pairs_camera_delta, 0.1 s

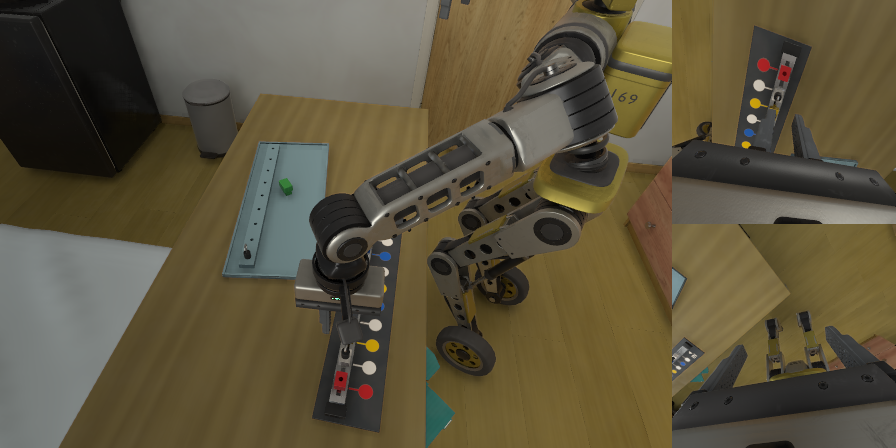R 284 -517 952, -1 68 73, 59 -59 56, 110. L 4 150 594, -1 70 72, -99 -10 8, 24. Base. Camera 641, 1 -68 -73

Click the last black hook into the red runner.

R: position x=+0 y=+0 z=+0 | L: position x=-28 y=-28 z=+17 rotation rx=-1.5 ry=+0.2 rz=+0.4 | base forward=+0 left=+0 turn_left=+0.0
